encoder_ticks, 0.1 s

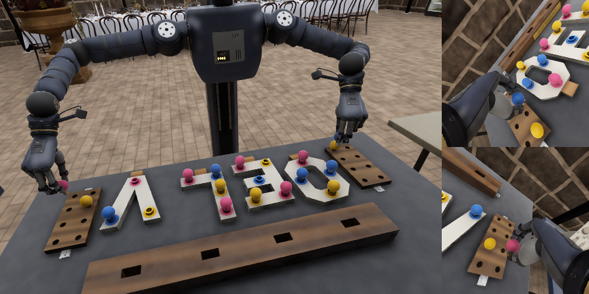R joints 43 88 -55 87 82 -42 10, 507 -581 112, 0 -1 -100, 99 -14 0, 25, tips 15 27 124, 24 66 125, 6 67 125, -10 41 57, -21 41 51. L joints 41 64 -44 117 58 -64 24, 512 267 121, 0 0 -100, -93 36 0, 26, tips 15 -26 124, 24 -67 125, 6 -68 125, -10 -41 57, -22 -41 51. Torso joints 643. Base. Camera 1083 -210 553, -81 13 -57, 19 98 -6
2539,3046,1425,3037,2985,1576,2164,25,15,27,124,24,66,125,6,67,125,-10,41,57,-21,41,51,2515,2777,1548,3380,2708,1315,2325,26,15,-26,124,24,-67,125,6,-68,125,-10,-41,57,-22,-41,51,643,0,0,2048

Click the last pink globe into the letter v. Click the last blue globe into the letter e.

2532,3083,1424,3144,2917,1569,2287,11,16,39,122,23,60,123,6,63,123,-10,42,57,-21,41,51,2554,2675,1520,3390,2632,1232,2396,11,15,-32,123,24,-64,124,6,-65,124,-10,-43,56,-21,-41,51,643,0,0,2048
